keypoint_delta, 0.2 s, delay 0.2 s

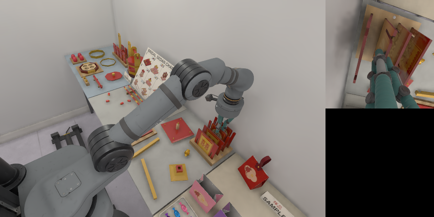R 307 611 502, 8 100 5, 8 4 -100, 11. Base. Camera 1505, 4 70 72, 100 -5 0

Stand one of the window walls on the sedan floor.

R501494500501501497500500506 B500500500
